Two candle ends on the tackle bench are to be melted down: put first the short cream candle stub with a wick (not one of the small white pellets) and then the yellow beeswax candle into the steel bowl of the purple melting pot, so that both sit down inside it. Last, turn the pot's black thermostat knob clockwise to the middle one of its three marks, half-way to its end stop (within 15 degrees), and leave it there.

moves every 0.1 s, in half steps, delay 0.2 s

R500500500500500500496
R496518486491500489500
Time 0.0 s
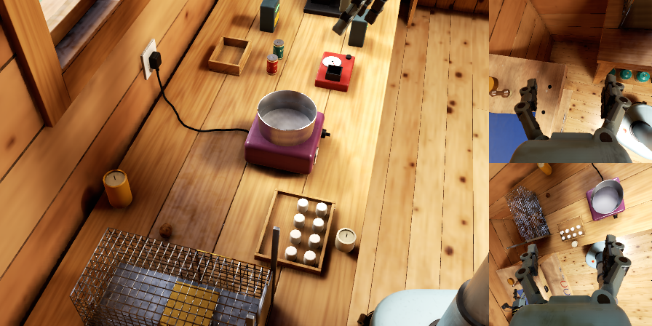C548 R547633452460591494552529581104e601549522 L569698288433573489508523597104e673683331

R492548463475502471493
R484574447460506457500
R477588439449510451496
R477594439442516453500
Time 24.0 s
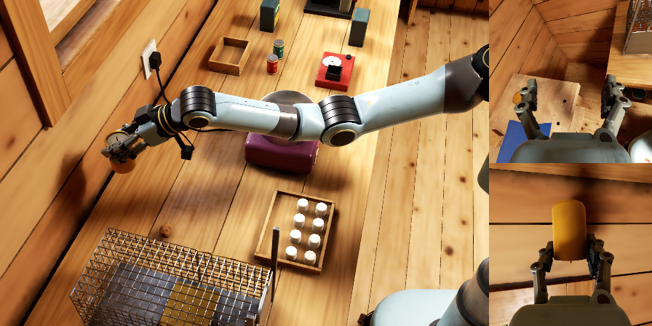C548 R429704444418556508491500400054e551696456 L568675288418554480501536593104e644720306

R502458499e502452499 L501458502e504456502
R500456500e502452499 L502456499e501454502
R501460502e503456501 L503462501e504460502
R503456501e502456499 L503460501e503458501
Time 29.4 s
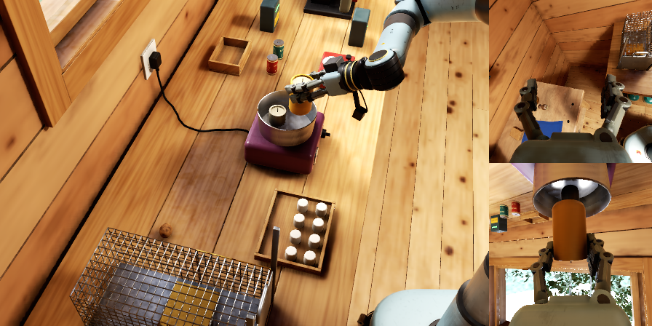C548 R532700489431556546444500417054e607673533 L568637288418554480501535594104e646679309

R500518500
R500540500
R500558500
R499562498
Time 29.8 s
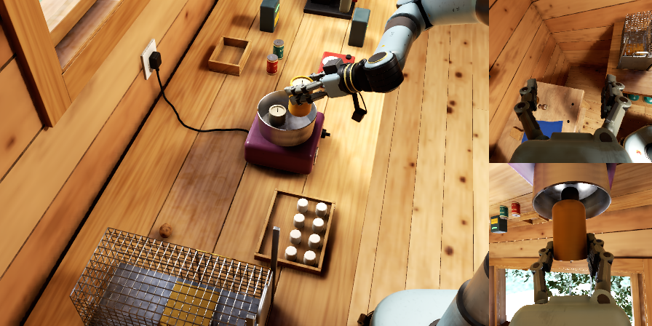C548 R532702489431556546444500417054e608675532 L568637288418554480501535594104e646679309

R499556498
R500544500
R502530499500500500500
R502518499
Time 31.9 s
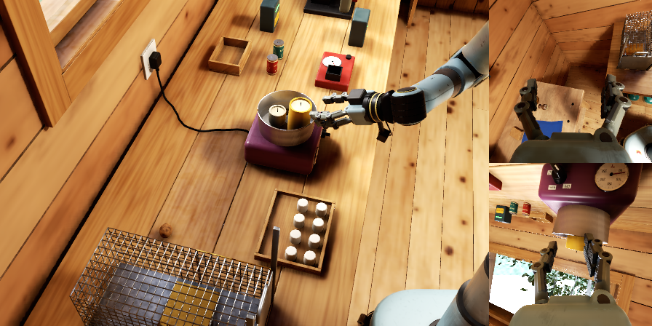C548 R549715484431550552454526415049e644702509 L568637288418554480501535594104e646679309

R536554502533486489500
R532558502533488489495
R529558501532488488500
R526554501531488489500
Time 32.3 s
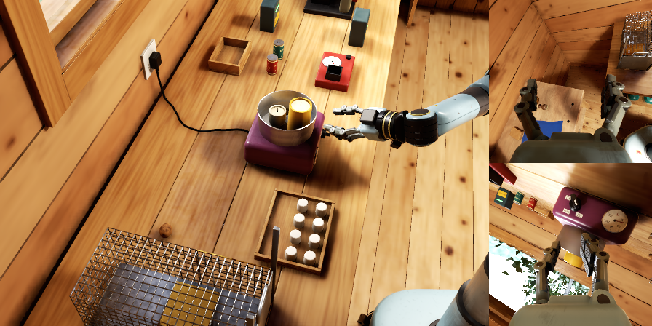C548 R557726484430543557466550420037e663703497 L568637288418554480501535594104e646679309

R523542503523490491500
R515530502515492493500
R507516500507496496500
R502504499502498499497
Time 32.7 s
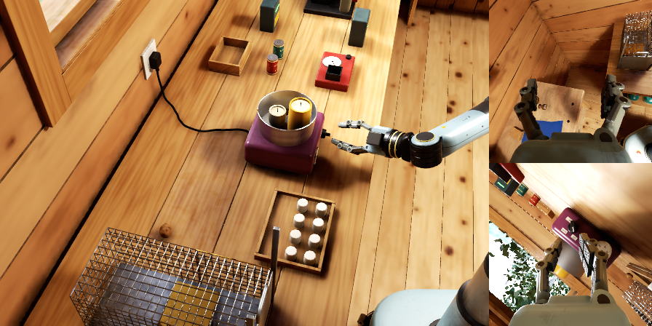C548 R562737484428536559477568431033e671702490 L568637288418554480501535594104e646679309

R502500499500500500500
hold
R501500502
hold
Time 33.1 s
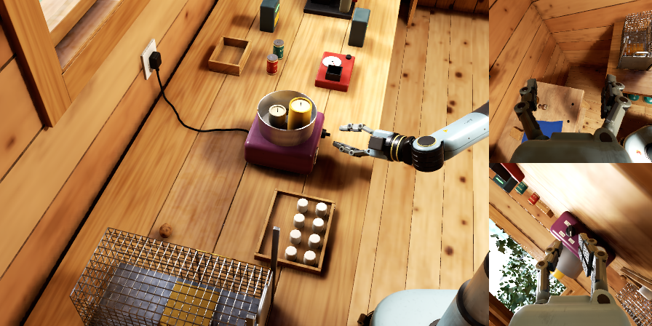C548 R563739484427535559480571432030e673702489 L568637288418554480501535594104e646679309

hold
hold
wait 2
R487506510500500500495
R475512520500498500492
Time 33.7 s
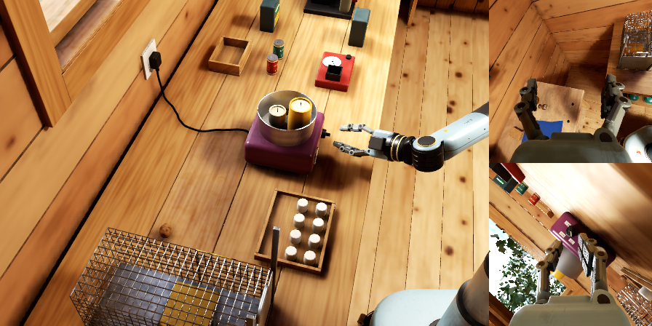C548 R563739484427535559480571432030e672702489 L568637288418554480501535594104e646679309

R468516524
R473514521500498500500
R480508514
R489504509
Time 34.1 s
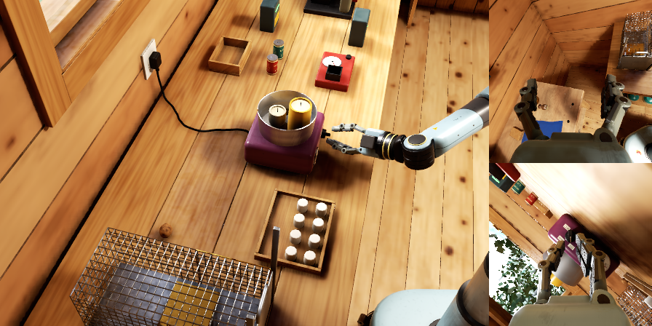C548 R558741488427535558480571432022e667702495 L568637288418554480501535594104e646679309

hold
hold
hold
R500500500500500500479
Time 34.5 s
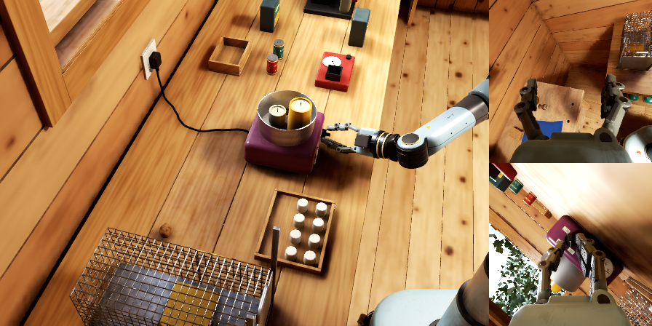C548 R556742490426535558480571432022e663702498 L568637288418554480501535594104e646679309

hold
hold
hold
hold
hold
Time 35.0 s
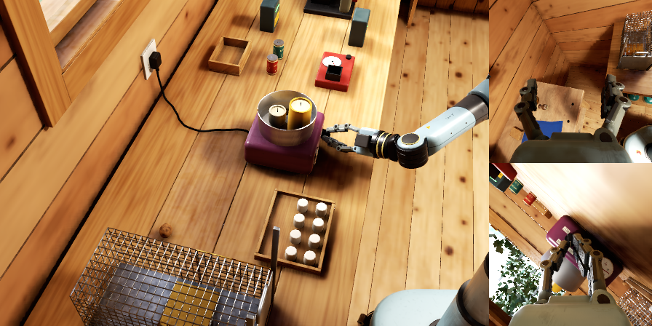C548 R556742490426535558480571432010e663702498 L568637288418554480501535594104e646679309

hold
hold
R500498500488500503500
R501498502478500506500
R501498502468500510500
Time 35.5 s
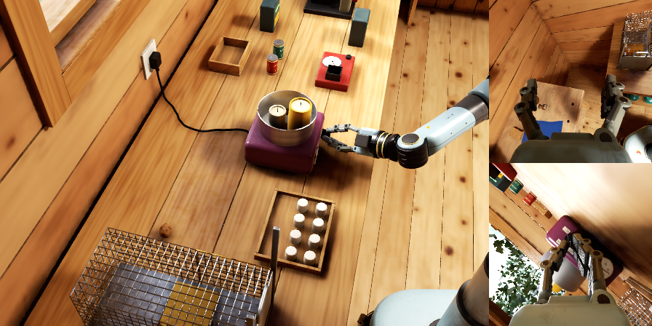C548 R556742490427535558480571432009e663702498 L568637288418554480501535594104e646679309

R501498502464500510500
R503498501462498511500
R503498501464498510500
R502498499464500510500
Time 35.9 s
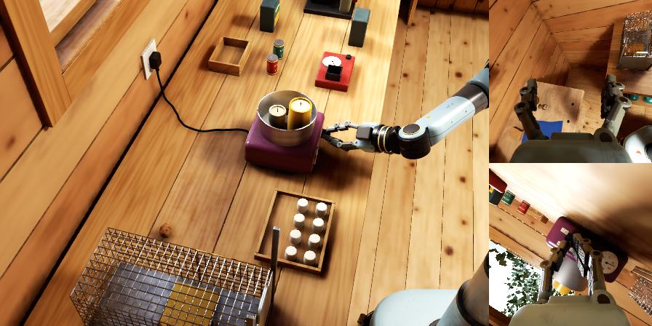C548 R556742491424542550477554419009e663698506 L568637288418554480501535594104e646679309

R502500499462500511500
R502500499461500509500
R502500499461500509500
R502500499461500509500
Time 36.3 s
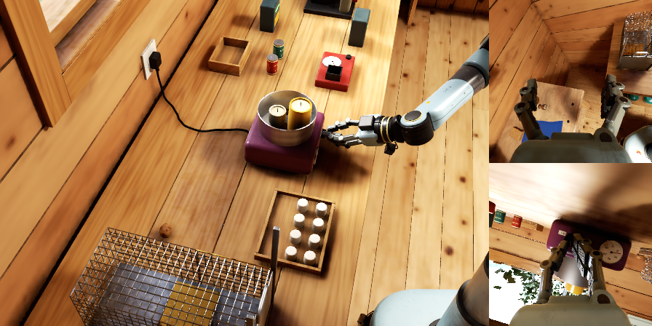C548 R557742491421547539473530408009e660691518 L568637288418554480501535593104e646679309

R502502499460498510500 L499500498
R502502499460498510500
R502502496461500509500
R502502496461500509500
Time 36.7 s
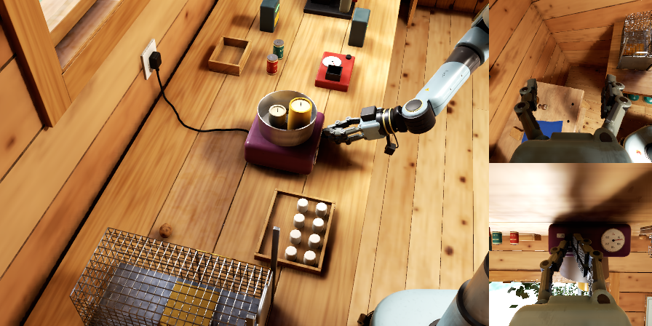C548 R557741492417550525472502404009e656681530 L568637288418554480501535593104e646679309

R501502497461500509500
R502502499461498509500
R501502497461498509500
R501502497463498508500
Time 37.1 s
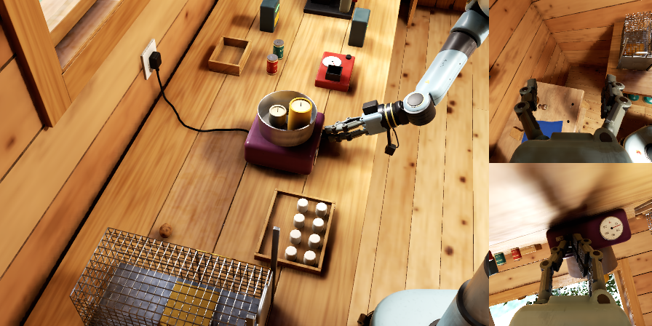C548 R557742493413548512473474407009e652673537 L568637288418554480501535593104e646679309

R499502498465498507500
R499502498473498505500
R499502498481500504500
R501502497489500502500
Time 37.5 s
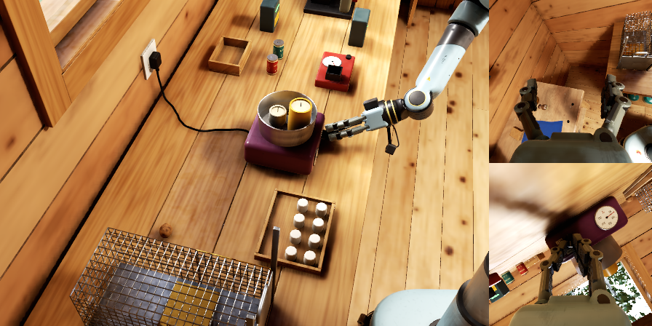C548 R557742493409543500476449417009e649667540 L568637288418554480501535593104e646679309

hold
hold
hold
R500500500500500500500
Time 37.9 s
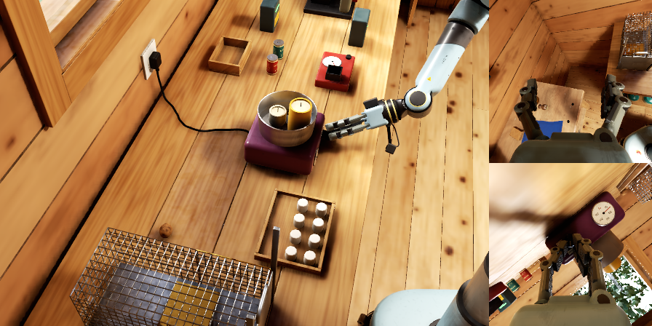C548 R557742493408540496478441422009e649667541 L568637288418554480501535593104e646679309

hold
hold
hold
hold
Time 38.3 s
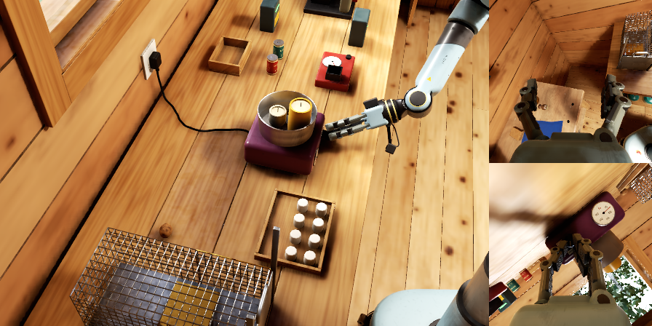C548 R557742493408540496478441423009e649666541 L568637288418554480501535594104e646679309

hold
hold
hold
R500500500500500500510
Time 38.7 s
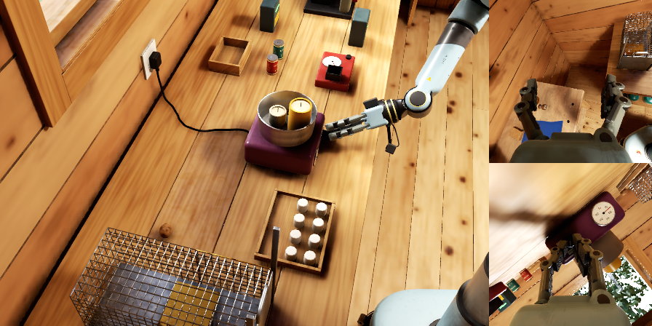C548 R557742493408540496478441422009e649666541 L568637288418554480501535594104e646679309

hold
hold
hold
R504496500500500500508
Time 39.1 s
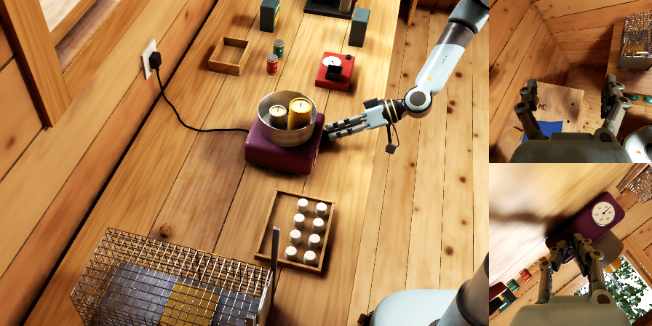C548 R557742493408540496478441422017e649667541 L568637288418554480501535594104e646679309

R521490499503500498500
R535484495510500497511
R536482490522500494500
R529482487533500492511
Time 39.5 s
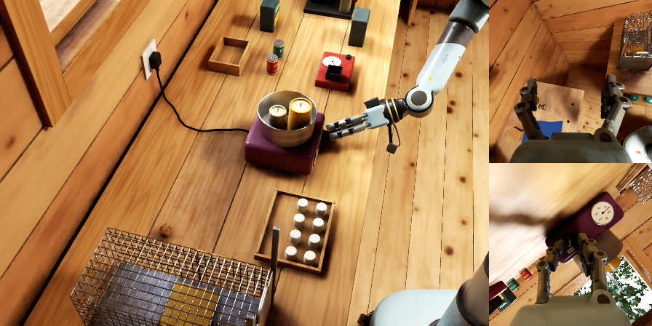C548 R559741493409541496477441422028e650665541 L568637288418554480501535594104e646679309

R526484485536500490500
R523484484538500489510
R521482485538500489500
R521482485538500489511
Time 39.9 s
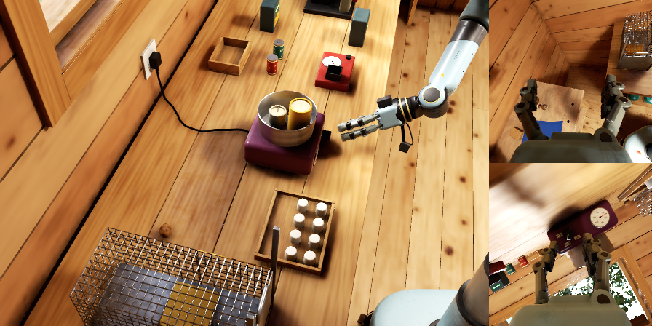C548 R566738491411546505475460412045e656665540 L568637288418554480501535594104e646679309

R523484484539498491500
R523484484539498491511
R522482487536500490500
R519482489534500491505
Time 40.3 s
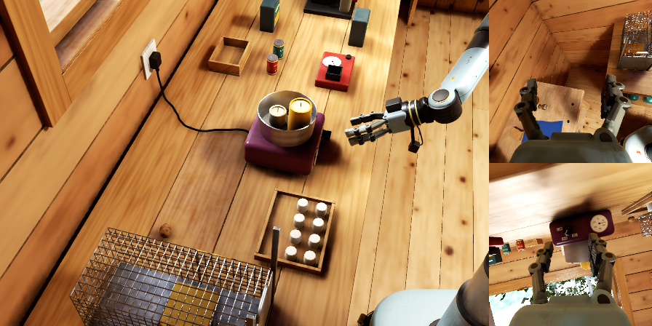C548 R570734487415550518473487405062e667673531 L568637288418554480501535594104e646679309

R515488491526500493500
R510492494519500496500
R505496497
hold
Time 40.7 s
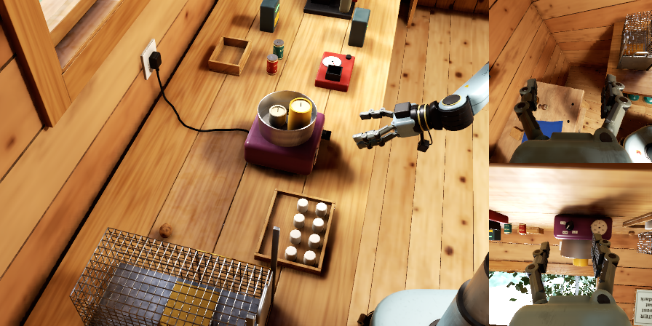C548 R574731485418550530473512405073e680680516 L568637288418554480501535594104e646679309

hold
hold
hold
hold
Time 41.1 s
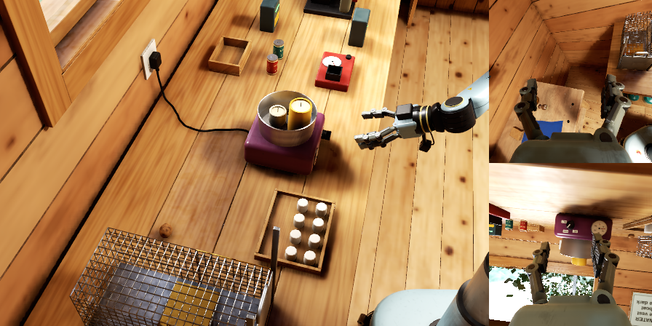C548 R575731484419549531473515405073e682681513 L568637288418554480501535594104e646679309

hold
hold
hold
hold
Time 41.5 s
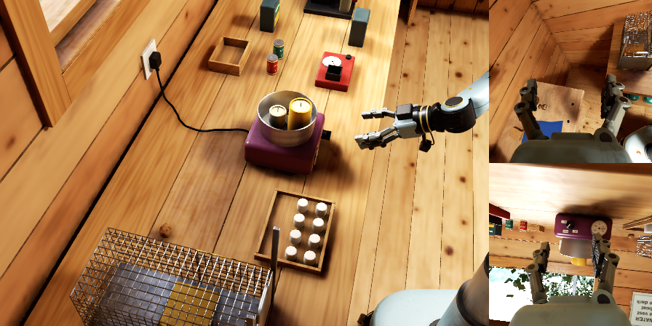C548 R575731484419549531473515405073e682681513 L568637288418554480501535594104e646679309

hold
hold
hold
hold
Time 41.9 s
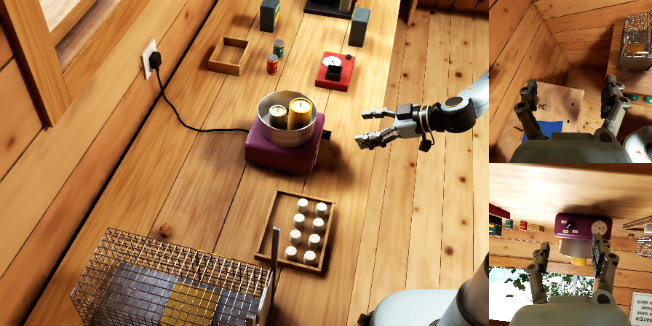C548 R575731484419549531473515405073e682681514 L568637288418554480501535594104e646679309

hold
hold
hold
hold
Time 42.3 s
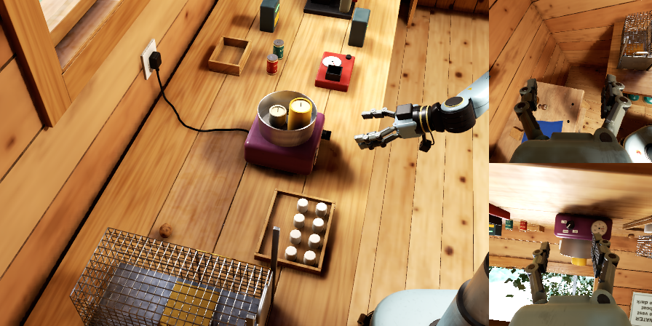C548 R575731484419549531473515405073e682681514 L568637288418554480501535594104e646679309

hold
hold
hold
hold
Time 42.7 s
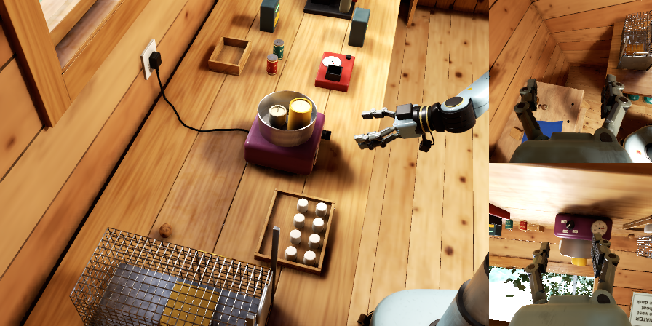C548 R575731484419549531473515405073e682681514 L568637288418554480501535594104e646679309

done
